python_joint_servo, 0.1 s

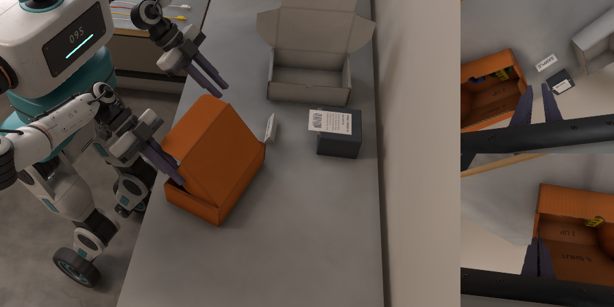R joints 107 34 -113 134 39 -85 111, 501 -121 123, 80 -2 -60, 4 100 1, 2. L joints 121 33 -107 133 68 -87 91, 461 135 173, 68 12 -72, 8 97 24, 20. Torso joints 340. Base. Camera 914 -643 1040, -30 55 -78, 88 48 0
right.servo_j([1.875, 0.595, -1.975, 2.337, 0.679, -1.478, 1.940])
right.gripper.move(0.002)
left.servo_j([2.116, 0.568, -1.871, 2.325, 1.183, -1.523, 1.593])
left.gripper.move(0.020)
torso.move(0.340)
base.move(0.000, 0.000, 0.000)

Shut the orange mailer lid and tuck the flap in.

right.servo_j([1.873, 0.598, -1.975, 2.334, 0.680, -1.472, 1.940])
right.gripper.move(0.000)
left.servo_j([2.198, 0.637, -1.833, 2.299, 1.313, -1.451, 1.138])
